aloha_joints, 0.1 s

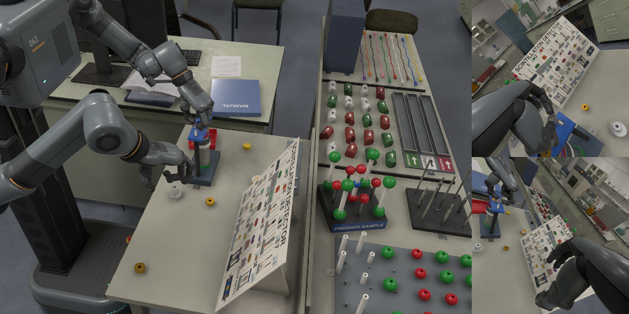R joints 17 50 6 116 69 -90 -11, 544 -313 320, 1 0 -100, 77 64 0, 59, tips 16 9 124, 27 84 125, 6 84 125, -13 41 66. L joints 29 27 -42 120 21 -86 36, 523 16 232, 0 0 -100, -91 41 0, 4, tips 17 -30 108, 25 -57 108, 6 -44 65, -13 -42 58. Torso joints 752. Base. Camera 806 -923 958, -13 74 -66, 98 18 2
[0.506, 0.465, -0.732, 2.086, 0.367, -1.507, 0.633, 0.05, 0.017, -0.030, 0.108, 0.025, -0.057, 0.108, 0.006, -0.044, 0.065, -0.013, -0.042, 0.058, 0.305, 0.865, 0.101, 2.027, 1.207, -1.571, -0.198, 0.61, 0.016, 0.009, 0.124, 0.027, 0.084, 0.125, 0.006, 0.084, 0.125, -0.013, 0.041, 0.066, 0.752, 0.000, 0.000, 0.000]

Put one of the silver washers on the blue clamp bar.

[0.494, 0.460, -0.747, 2.079, 0.334, -1.500, 0.656, 0.00, 0.018, -0.033, 0.107, 0.025, -0.054, 0.106, 0.006, -0.044, 0.066, -0.013, -0.041, 0.059, 0.302, 0.865, 0.103, 2.031, 1.207, -1.571, -0.196, 0.61, 0.016, 0.008, 0.124, 0.027, 0.084, 0.125, 0.006, 0.084, 0.125, -0.013, 0.040, 0.066, 0.752, 0.000, 0.000, 0.000]
